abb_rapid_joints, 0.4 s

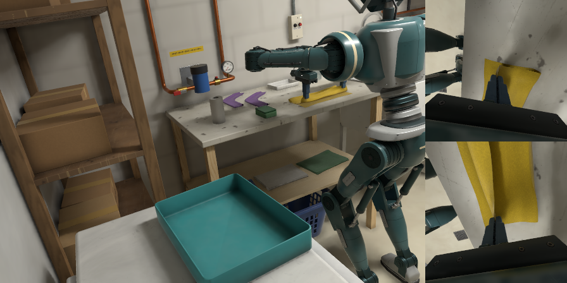R joints 89 37 -93 120 85 -87 -6, 377 -104 925, 5 0 -100, 100 -1 5, 2. L joints 92 43 -96 125 85 -85 -7, 363 131 926, 6 0 -100, 100 0 6, 2. Torso joints 377. Base. Camera -939 1079 1390, 88 -30 -38, -37 -92 -14
T_ROB_R: MoveAbsJ [89.1,37.0,-92.8,119.9,84.7,-86.8,-6.4], vmax, fine, tool0;
T_ROB_R: g_MoveTo 2.0;
T_ROB_L: MoveAbsJ [92.3,42.6,-96.2,124.9,85.5,-84.8,-7.3], vmax, fine, tool0;
T_ROB_L: g_MoveTo 2.1;
Set_torso [376.9];
Set_base [0.0,0.0,0.0];

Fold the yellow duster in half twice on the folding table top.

T_ROB_R: MoveAbsJ [89.1,37.6,-93.1,121.7,82.8,-86.5,-5.1], vmax, fine, tool0;
T_ROB_R: g_MoveTo 2.9;
T_ROB_L: MoveAbsJ [92.3,43.0,-96.6,126.5,83.4,-84.4,-5.9], vmax, fine, tool0;
T_ROB_L: g_MoveTo 5.1;
Set_base [0.1,0.0,0.0];
